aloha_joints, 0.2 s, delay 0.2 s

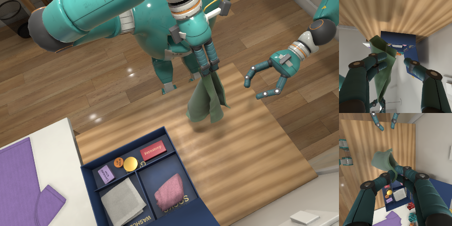R joints 154 64 -76 97 117 -94 68, 459 -70 423, 32 18 -93, 94 4 34, 0, tips 0 -9 147, 12 6 147, -12 6 148. L joints 119 94 -90 120 -32 31 34, 484 103 234, 20 -84 -50, 97 22 1, 36, tips 0 27 146, 12 -26 146, -12 -26 147. Torso joints 385. Base. Camera 719 -216 852, -39 5 -92, 34 94 -9
[2.076, 1.633, -1.572, 2.102, -0.551, 0.548, 0.599, 0.29, 0.000, 0.027, 0.146, 0.012, -0.026, 0.146, -0.012, -0.026, 0.147, 2.684, 1.116, -1.333, 1.693, 2.037, -1.640, 1.184, 0.00, 0.000, -0.009, 0.147, 0.012, 0.006, 0.147, -0.012, 0.006, 0.148, 0.385, 0.000, 0.000, 0.000]

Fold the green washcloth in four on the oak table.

[2.061, 1.615, -1.550, 2.073, -0.517, 0.591, 0.551, 0.29, 0.000, 0.027, 0.146, 0.012, -0.027, 0.146, -0.012, -0.026, 0.147, 2.654, 1.125, -1.307, 1.675, 2.046, -1.636, 1.068, 0.00, 0.000, 0.005, 0.140, 0.012, -0.003, 0.143, -0.012, -0.006, 0.143, 0.385, 0.000, 0.000, 0.000]
